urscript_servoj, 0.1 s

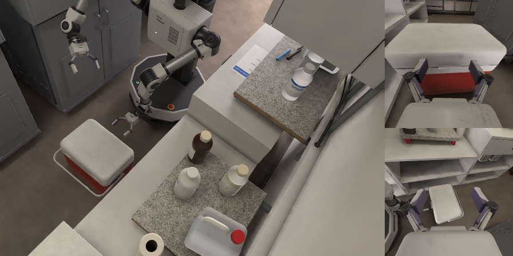R joints 141 0 98 88 -55 34, 646 -73 810, 37 82 -44, 93 -29 23, 96. L joints 71 -22 79 16 86 -5, 585 58 343, 97 -9 -21, -9 -100 0, 89. Torso joints 330. Camera 1252 715 1917, -52 -17 -83, -58 79 20
servoj([2.4634, 0.0064, 1.7180, 1.5288, -0.9561, 0.5908]) # right
rq_move(0) # right
servoj([1.2412, -0.3767, 1.3808, 0.2860, 1.5079, -0.0838]) # left
rq_move(19) # left
set_torso([0.330])

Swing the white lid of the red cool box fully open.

servoj([1.2292, -0.3730, 1.3645, 0.2814, 1.5151, -0.0910]) # left
